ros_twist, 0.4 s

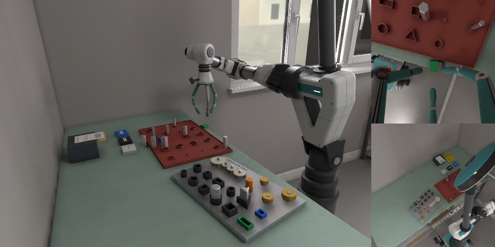R 358 -398 922, 0 1 -100, -19 -98 -1, 54, tips 0 -33 199, 29 17 199, -29 16 199. Base. Camera 806 703 1301, -28 -90 -34, -95 31 -5

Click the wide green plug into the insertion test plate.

twist: {linear: {x: 0.001, y: -0.004, z: -0.016}, angular: {x: 0.00, y: 0.00, z: 0.00}}
gripper: {position: 0.054}
thumb: {thumb_x: 0.000, thumb_y: 0.000, thumb_z: 0.000}
index: {index_x: 0.000, index_y: 0.000, index_z: 0.000}
middle: {middle_x: 0.000, middle_y: 0.000, middle_z: 0.000}
cmd_vel: {linear: {x: 0.000, y: 0.000}, angular: {z: 0.000}}
